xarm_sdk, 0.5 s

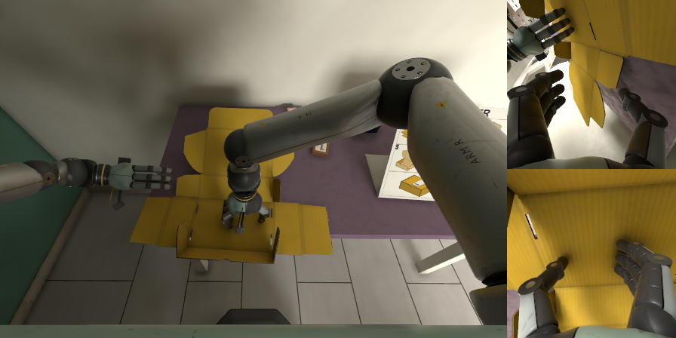R 433 25 20, 0 1 -100, 5 100 1, 72, tips 0 -45 145, 23 44 147, 0 44 147, -23 44 146. L 533 272 83, 17 -90 -40, 48 43 -77, 84, tips 0 52 145, 23 -50 146, 0 -50 146, -23 -50 146. Base. Head 0 52. Camera 128 3 659, 61 0 -79, 0 -100 0
right.set_servo_cartesian([433.5, 24.9, 20.1, 179.6, 0.0, 177.1])
right.set_gripper_position(487)
right.move_thumb(0.0, -45.5, 145.2)
right.move_index(23.0, 44.1, 146.5)
right.move_middle(0.0, 44.4, 146.6)
right.move_ring(-23.0, 44.1, 146.5)
left.set_servo_cartesian([532.6, 272.2, 83.4, -117.4, 30.3, 176.2])
left.set_gripper_position(563)
left.move_thumb(0.0, 51.5, 144.9)
left.move_index(23.0, -49.6, 146.4)
left.move_middle(0.0, -49.7, 146.3)
left.move_ring(-23.0, -49.8, 146.3)
base.move(0.0, 0.0, 0.0)
head.move(0.0, 52.1)

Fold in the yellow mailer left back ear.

right.set_servo_cartesian([434.3, 23.7, 13.5, 179.6, -0.1, 177.1])
right.set_gripper_position(462)
right.move_thumb(0.0, -43.2, 145.4)
right.move_index(23.0, 45.6, 147.5)
right.move_middle(0.0, 42.4, 147.4)
right.move_ring(-23.0, 45.9, 147.2)
left.set_servo_cartesian([545.5, 240.6, 57.2, -117.5, 30.3, 176.7])
left.move_thumb(0.0, 51.0, 144.9)
left.move_index(23.0, -49.9, 146.4)
left.move_middle(0.0, -50.0, 146.3)
left.move_ring(-23.0, -50.1, 146.3)
base.move(0.0, -0.2, 0.0)
